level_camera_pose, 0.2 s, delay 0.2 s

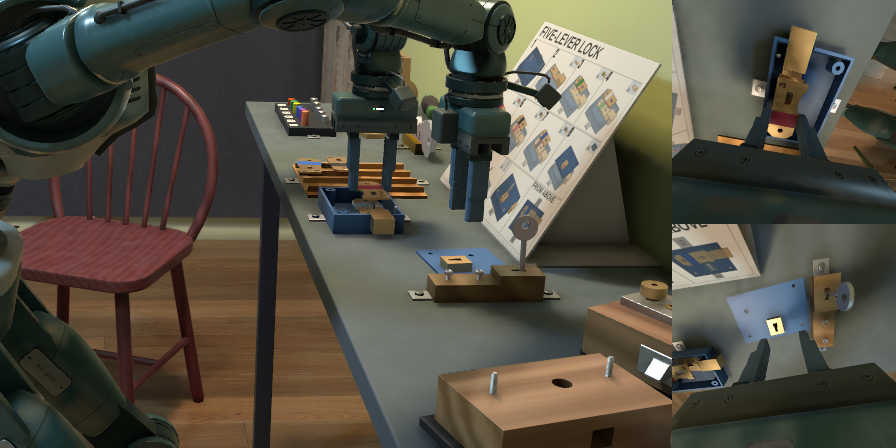R 172 350 1262, 1 100 0, 25 0 -97, 42. L 68 389 1497, 0 100 0, -99 0 -16, 36. Base. Camera 438, 2 29 96, 100 -5 0
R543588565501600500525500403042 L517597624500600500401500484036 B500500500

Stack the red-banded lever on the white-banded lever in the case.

L517599624500600500401500484000
